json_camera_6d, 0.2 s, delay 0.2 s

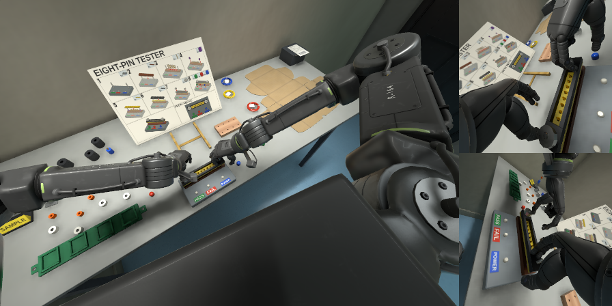R -23 34 617, -2 51 86, -99 -10 4, 41, tips 13 12 104, 20 65 105, 5 64 105, -8 34 55, -18 33 50. L -155 54 602, 0 52 85, -4 85 -52, 41, tips -5 -13 101, 20 -67 106, 6 -67 105, -8 -34 55, -18 -33 49. Base. Camera 1433, 0 -51 -86
{"right": {"position": [-0.023, 0.034, 0.617], "rotation": [-0.105, 0.856, -0.507, -0.994, -0.101, 0.037], "gripper": 0.041, "thumb": [0.013, 0.012, 0.104], "index": [0.020, 0.065, 0.105], "middle": [0.005, 0.064, 0.105], "ring": [-0.008, 0.034, 0.055], "little": [-0.018, 0.033, 0.050]}, "left": {"position": [-0.155, 0.054, 0.602], "rotation": [0.999, 0.036, -0.019, -0.041, 0.854, -0.519], "gripper": 0.041, "thumb": [-0.005, -0.013, 0.101], "index": [0.020, -0.067, 0.106], "middle": [0.006, -0.067, 0.105], "ring": [-0.008, -0.034, 0.055], "little": [-0.018, -0.033, 0.049]}, "base": [0.000, 0.000, 0.000]}

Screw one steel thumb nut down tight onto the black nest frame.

{"right": {"position": [-0.020, 0.038, 0.623], "rotation": [-0.107, 0.854, -0.509, -0.994, -0.094, 0.052], "gripper": 0.042, "thumb": [0.013, 0.012, 0.104], "index": [0.020, 0.066, 0.106], "middle": [0.005, 0.069, 0.107], "ring": [-0.008, 0.034, 0.055], "little": [-0.018, 0.033, 0.050]}, "left": {"position": [-0.160, 0.081, 0.585], "rotation": [0.999, 0.030, -0.020, -0.036, 0.853, -0.520], "gripper": 0.037, "thumb": [0.023, -0.017, 0.104], "index": [0.020, -0.067, 0.105], "middle": [0.006, -0.067, 0.105], "ring": [-0.008, -0.034, 0.055], "little": [-0.018, -0.033, 0.049]}, "base": [0.000, 0.000, -0.001]}
